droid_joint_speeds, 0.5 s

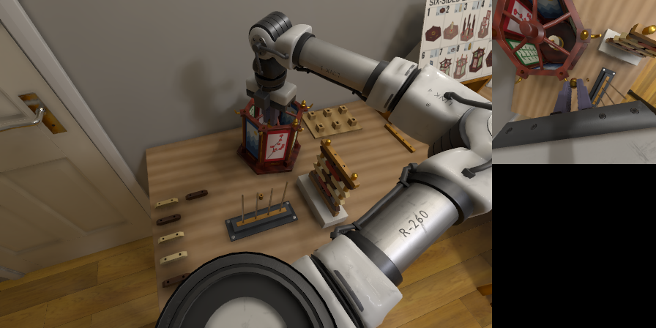R joints 63 105 -83 110 -82 91 86, 720 -65 267, 11 -9 -99, -61 -79 0, 12. Torso joints 675. Base. Head 0 52. Camera 245 0 679, 62 0 -79, 0 -100 0

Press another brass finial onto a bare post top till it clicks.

[-0.15, -0.06, -0.09, -0.14, -0.07, -0.02, 0.00, 1.00, 0.000, 0.000, 0.000, 0.000, 0.00, 0.00]
